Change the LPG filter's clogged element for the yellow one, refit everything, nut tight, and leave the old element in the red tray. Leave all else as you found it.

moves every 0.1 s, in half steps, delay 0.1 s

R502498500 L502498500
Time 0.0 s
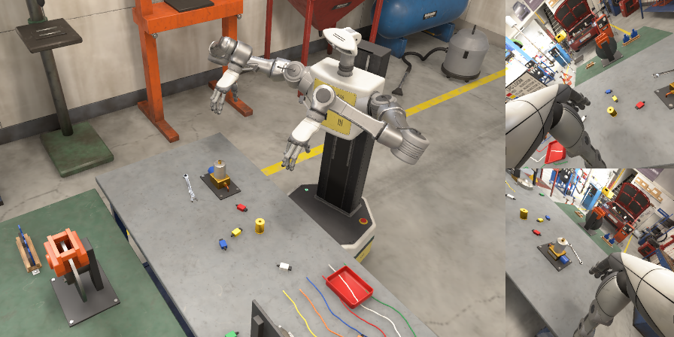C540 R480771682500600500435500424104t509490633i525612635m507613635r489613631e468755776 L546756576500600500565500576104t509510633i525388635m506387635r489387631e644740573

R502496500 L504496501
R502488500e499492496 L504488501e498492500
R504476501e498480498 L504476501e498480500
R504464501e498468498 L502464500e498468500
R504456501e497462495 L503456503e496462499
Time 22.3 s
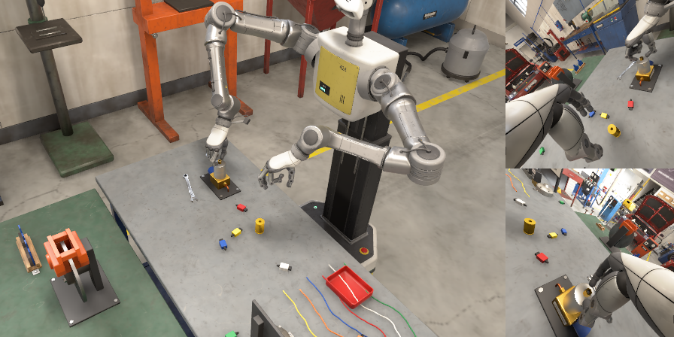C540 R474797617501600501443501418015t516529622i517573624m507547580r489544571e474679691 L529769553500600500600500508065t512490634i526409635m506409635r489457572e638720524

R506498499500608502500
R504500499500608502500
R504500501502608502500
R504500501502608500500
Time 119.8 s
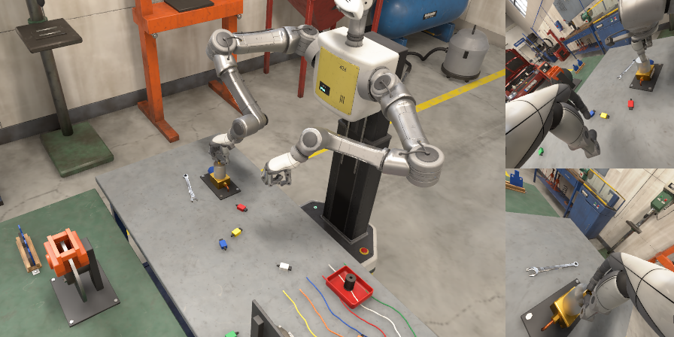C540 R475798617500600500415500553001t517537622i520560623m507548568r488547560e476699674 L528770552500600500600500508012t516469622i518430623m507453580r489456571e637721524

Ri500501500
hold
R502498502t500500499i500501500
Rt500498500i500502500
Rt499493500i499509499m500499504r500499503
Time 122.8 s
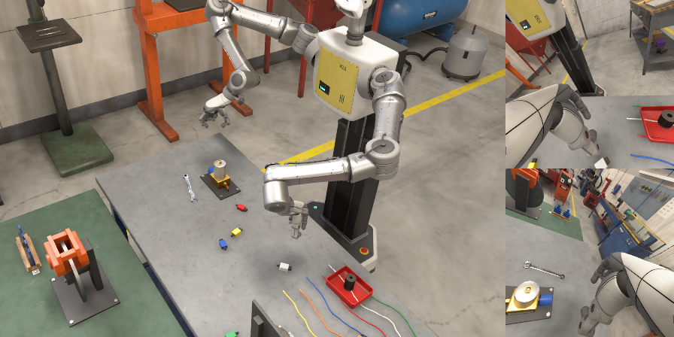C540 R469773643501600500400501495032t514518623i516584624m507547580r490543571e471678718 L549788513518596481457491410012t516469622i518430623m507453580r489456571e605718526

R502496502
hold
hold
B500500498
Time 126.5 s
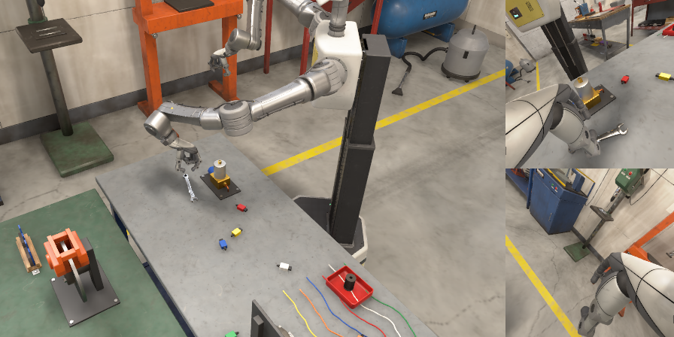C540 R467773756500600500421501561032t514518623i517584624m507547580r490543571e517678812 L444804607502596472409491460012t516469622i518430623m507453580r489456571e494724584

L501548504500502502500
L502524502
hold
hold
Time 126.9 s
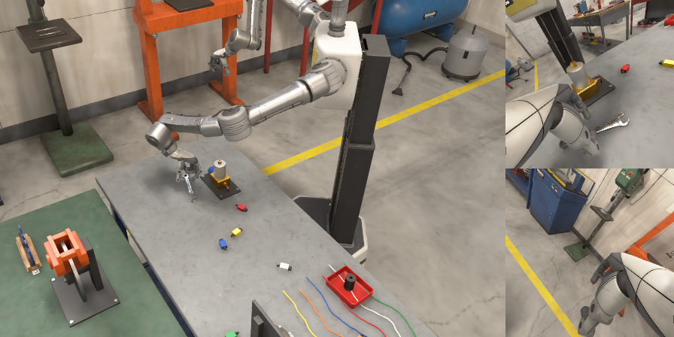C540 R467773756500600500421501561032t514518623i517584624m507547580r490543571e518678812 L443815607502596472409491461012t516469622i518430623m507453580r489456571e493731589

hold
L502498500
L504500501
L507514497500498500500
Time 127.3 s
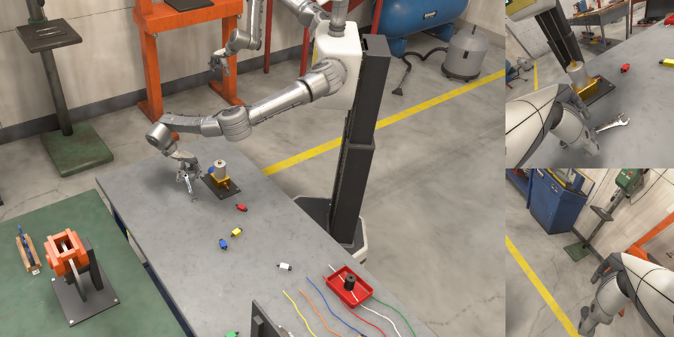C540 R467772756500600500421501561032t514518623i517584624m507547580r490543571e518678812 L443815607501596472409490461012t516469622i518430623m507453580r489456571e493731588

L507528495500496500500
L507538495500494500500e498522518
L507538497e496522520
L506530499e496520518
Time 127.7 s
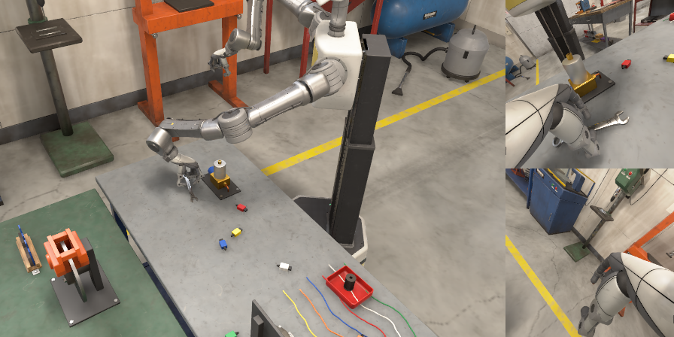C540 R467773756500600500421501561032t514518623i517584624m507547580r490543571e518678812 L444822607503596472410490458012t516469622i518430623m507453580r489456571e493734590

L504520499
L502512500
L502508500
L502504500
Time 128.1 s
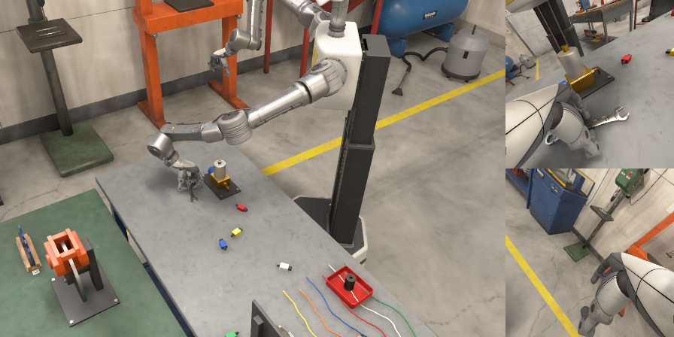C540 R467772756500600500421500561032t514518623i517584624m507547580r490543571e518678812 L445826606503596472410490458011t516469622i518430623m507453580r489456571e493737591

L502504500i499499501
Li499498502
hold
Lt500499500i499499502
Lt501495500i500503501
hold
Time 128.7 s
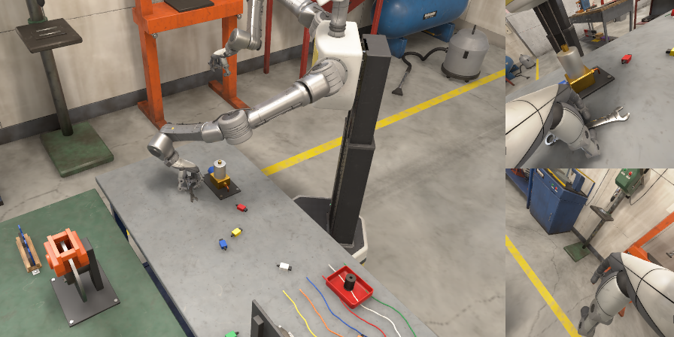C540 R467772756500600500421501561032t514518623i517584624m507547580r490543571e518678812 L445826606503596473410490458011t516469622i518431622m507453580r489456571e493737592

Lt501495500i500503501
Lt501495500i500503501
Lt501495500i500502502
Lt501495500i500502501
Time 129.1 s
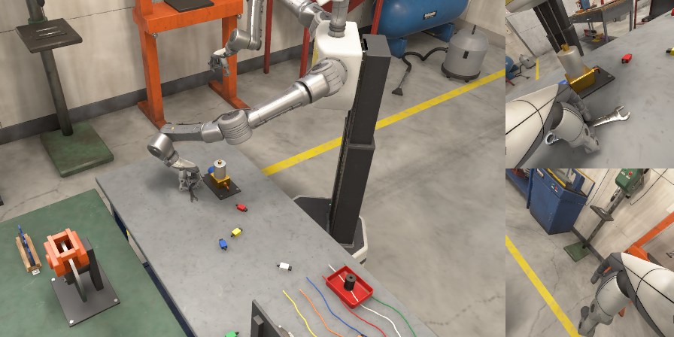C540 R467773756500600500421501561032t514518623i517584624m507547580r490543571e518678812 L444826607503596473410490458002t518463622i519436622m507453580r489456571e492737592

Lt500499500i500498501
Lt500497498i500502499m500500499r500500499
Lt500496498i500503499m500500497r500500497
Lt500496499m500500496
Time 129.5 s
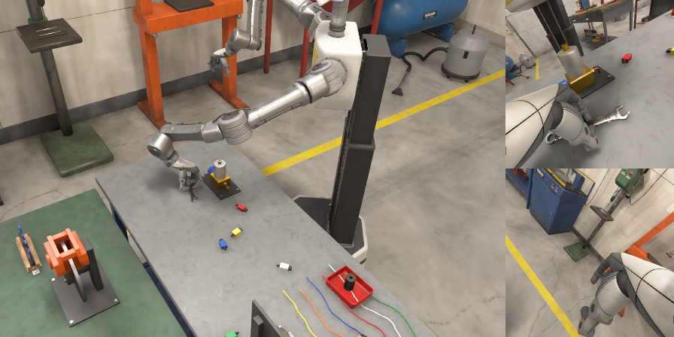C540 R467773756500600500421501561032t514518623i517584624m507547580r490543571e518678812 L444826607502596473410490458000t518461622i519436622m507453580r489456571e492737592

Lr500500497
Lm500500497r500500497
Lm500500497
Lr500499498
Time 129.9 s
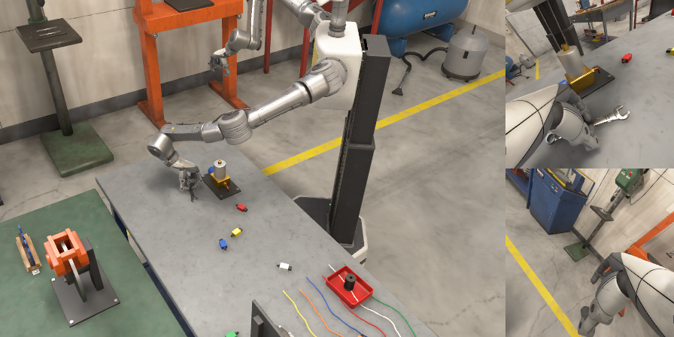C540 R467772756500600500421501561032t514518623i517584624m507547580r490543571e518678812 L444826607502596472410490458000t518460622i519436622m507453575r489456567e493737592

L504500499
L504492499
L502478498
L502456498t500496499i501503499
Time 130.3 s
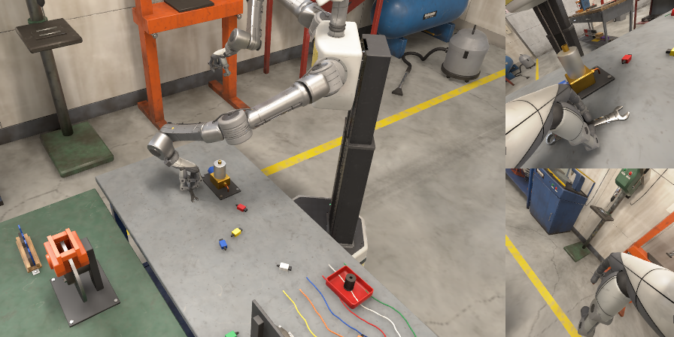C540 R467773756500600500421501561032t514518623i517584624m507547580r490543571e518678812 L445826606502596472410490458000t518460622i519437622m507453574r489455565e493737591

L502434500t500495498i501505498m500499498r500500498
L504412501t500496499i501505499r500499497
L503398503t500495498m500500497e500442480
L502390500t500494498i501506498m500500497r500499498e500440482
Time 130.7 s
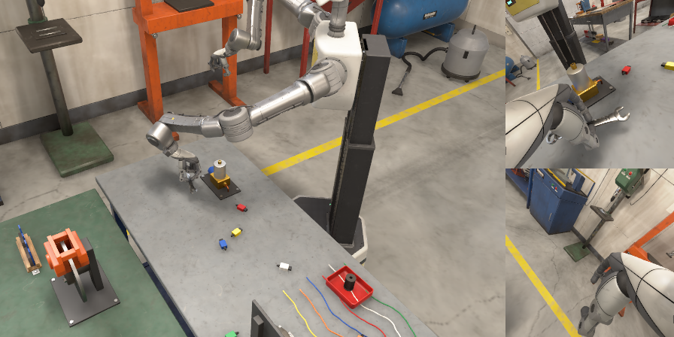C540 R467772756500600500421501561032t514518623i517584624m507547580r490543571e518678812 L445811606502596472410490458000t518460623i519437623m507452572r489455563e494730586

L503394503500496500500t500492497i501507497r500499498e499442485
L507414514500486498500t500492496i501507496m500499498
L510438527500476498500t500492496
L514464538500468498500t500492496m500499499r500500499
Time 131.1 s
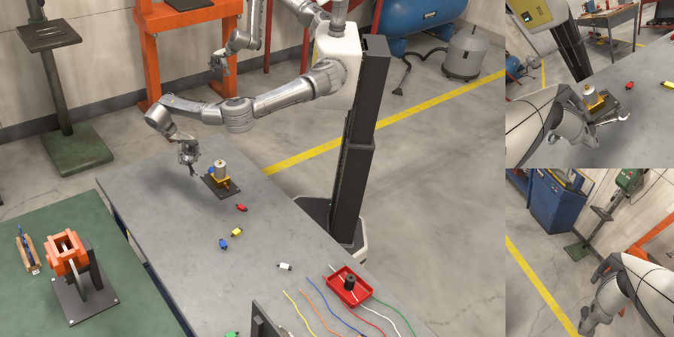C540 R467772756500600500421501561032t514518623i517584624m507547580r490543571e518678812 L445792608503596473413490452000t518460622i519437623m507452569r489454561e495717581

L515484542502464500500t500492497
L515492542503462503500
L517494541503462503500
L519496543503462503500t500491497
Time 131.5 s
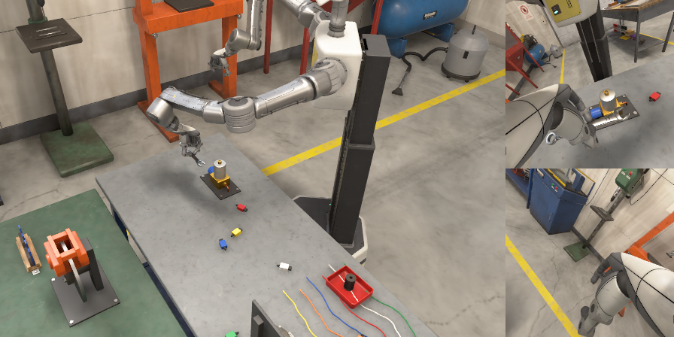C540 R467773756500600500421501561032t514518623i517584624m507547580r490543571e518678812 L448788617509596475428489432000t518460622i519437623m507451568r489454560e497715578

L519496543503462503500t500491497
L517494543503462503500t500491497e514492483
L516496538503466503500t500492497e511494486
L511500523503478503500t500492496e508498490
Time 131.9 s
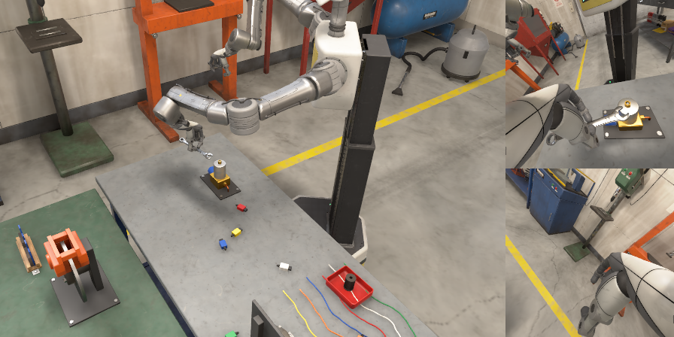C540 R467772756500600500421501561032t514518623i517584624m507547580r490543571e518678812 L452788626514597480449489415000t518460623i519437623m507451568r489454560e500714574

L506508510t500492496
Lt500492496
Lt500491497
Lt500491497
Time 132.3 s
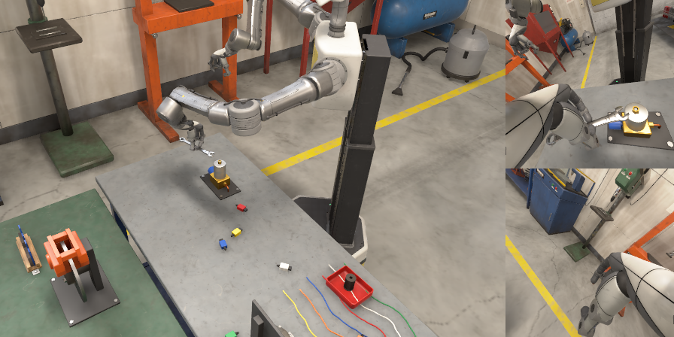C540 R467772755500600500421501561032t514518623i517584624m507547580r490543571e518678812 L452789628514597482454490412000t518460623i519437623m507451568r489454560e501714572

Lt500491497
L506500501t500492496
L515510499500504500500t500492496
L521522497500510500500t500492496
